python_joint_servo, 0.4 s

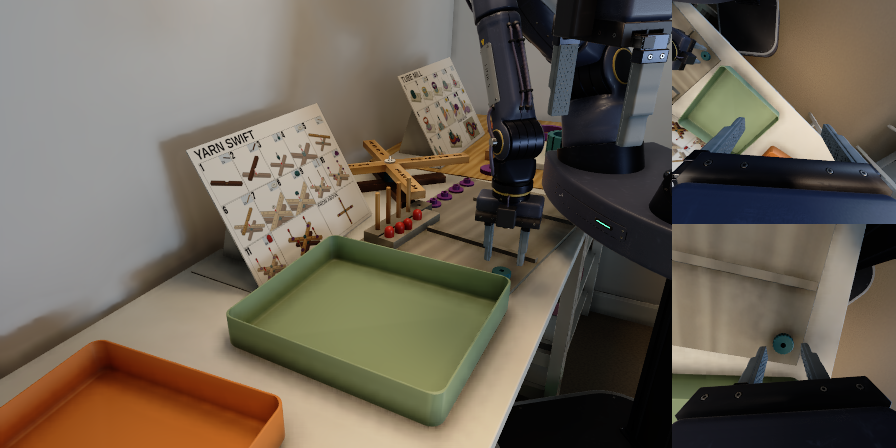R joints -22 58 10 120 -66 29 37, 315 -13 55, 0 0 -100, -83 55 0, 48. L joints 3 8 0 87 -20 84 -1, 419 325 404, 0 0 -100, 0 100 0, 110. Torso joints 595. Base. Camera 749 803 540, -13 -90 -42, -99 16 -3
right.servo_j([-0.384, 1.006, 0.176, 2.102, -1.150, 0.501, 0.649])
right.gripper.move(0.048)
left.servo_j([0.056, 0.138, 0.004, 1.519, -0.351, 1.472, -0.020])
left.gripper.move(0.110)
torso.move(0.595)
base.move(0.000, 0.000, 0.000)

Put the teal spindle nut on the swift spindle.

right.servo_j([-0.426, 1.091, 0.091, 2.078, -1.248, 0.410, 0.743])
